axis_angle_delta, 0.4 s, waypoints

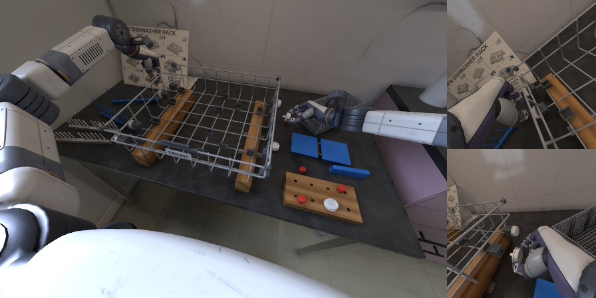R 683 -103 87, 0 76 -64, 100 3 3, 17, tips 15 24 124, 15 67 125, 7 45 63, -10 42 56, -22 42 51. L 679 493 168, 0 0 -100, -100 -1 0, 5, tips 15 -32 124, 16 -61 126, 6 -44 74, -10 -40 66, -22 -39 60. Base. Camera 122 21 509, 59 17 -79, 28 -96 0

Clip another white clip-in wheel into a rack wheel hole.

right position: 0.3 1.5 0.0; rotation: 0.13 0.75 -0.65 1.9; gripper: 0.2; thumb: 0.1 1.4 -0.4; index: 0.2 -1.5 -0.4; middle: 0.0 -0.1 0.1; ring: 0.0 0.0 0.0; little: 0.1 -0.1 0.0
left position: 0.0 0.0 0.1; rotation: -0.29 -0.72 -0.63 0.2; gripper: 0.5; thumb: 0.0 0.0 0.0; index: 0.0 0.0 0.0; middle: 0.0 0.0 -0.1; ring: 0.0 0.0 0.0; little: 0.0 0.0 0.0
base: 0.0 -0.1 0.0
